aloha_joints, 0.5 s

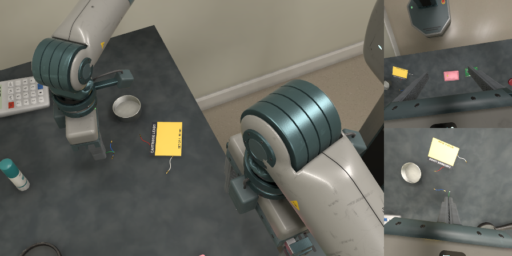R joints 92 21 -91 70 -88 91 -119, 732 -129 58, 0 0 -100, 20 98 0, 1. L joints 89 34 -63 108 98 -115 76, 553 168 191, 0 0 -100, 0 100 0, 128. Torso joints 631. Camera 711 316 749, -21 -51 -83, -92 40 -1
[1.555, 0.589, -1.101, 1.888, 1.708, -2.012, 1.328, 1.00, 1.613, 0.364, -1.580, 1.222, -1.539, 1.589, -2.080, 0.01, 0.631]

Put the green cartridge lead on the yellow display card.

[1.555, 0.588, -1.101, 1.887, 1.708, -2.012, 1.327, 1.00, 1.613, 0.496, -1.567, 1.567, -1.535, 1.594, -2.281, 0.00, 0.631]
